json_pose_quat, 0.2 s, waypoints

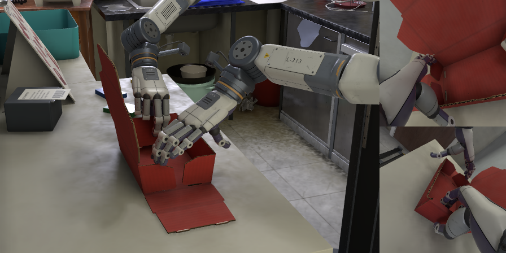R 485 -136 821, 12 12 -98, 15 98 14, 31, tips 15 24 124, 24 70 126, 6 70 125, -10 40 66, -21 39 60. L 491 51 832, 11 -3 -99, -99 -11 -11, 96, tips 15 37 106, 21 -129 107, 5 -132 106, -13 -130 104, -30 -124 84. Base. Camera 941 912 1311, -42 -82 -39, -89 46 0
{"right": {"position": [0.485, -0.136, 0.821], "rotation": [0.057, 0.079, 0.993, 0.066], "gripper": 0.031, "thumb": [0.015, 0.024, 0.124], "index": [0.024, 0.070, 0.126], "middle": [0.006, 0.070, 0.125], "ring": [-0.010, 0.040, 0.066], "little": [-0.021, 0.039, 0.060]}, "left": {"position": [0.491, 0.051, 0.832], "rotation": [0.027, -0.743, 0.667, -0.050], "gripper": 0.096, "thumb": [0.015, 0.037, 0.106], "index": [0.021, -0.129, 0.107], "middle": [0.005, -0.132, 0.106], "ring": [-0.013, -0.130, 0.104], "little": [-0.030, -0.124, 0.084]}, "base": [0.000, 0.000, 0.000]}

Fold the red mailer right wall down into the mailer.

{"right": {"position": [0.485, -0.135, 0.819], "rotation": [0.059, 0.078, 0.993, 0.065], "gripper": 0.030, "index": [0.024, 0.069, 0.125], "middle": [0.006, 0.069, 0.125], "ring": [-0.010, 0.041, 0.068]}, "left": {"position": [0.491, 0.051, 0.833], "index": [0.021, -0.130, 0.107], "middle": [0.004, -0.131, 0.108], "ring": [-0.012, -0.131, 0.104], "little": [-0.031, -0.126, 0.083]}}
